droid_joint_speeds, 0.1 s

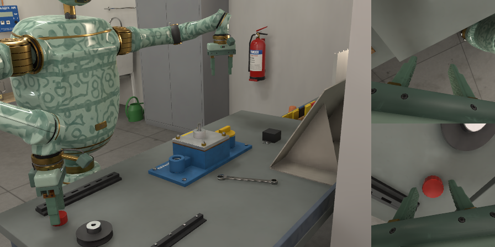R joints 93 76 -107 102 -120 83 -36, 419 -440 33, 0 0 -100, 64 -77 0, 57. L joints 89 80 -70 102 137 -128 18, 420 462 212, 0 0 -100, -77 -63 0, 60. Torso joints 330. Base. Camera 1091 -933 491, -50 81 -31, 86 51 -4

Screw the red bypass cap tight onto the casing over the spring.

[-0.06, -0.02, -0.01, -0.05, 0.01, -0.08, 0.02, 0.48, 0.00, 0.00, 0.00, 0.01, 0.00, 0.00, 0.00, 0.45, 0.000, 0.000, 0.000, 0.00]
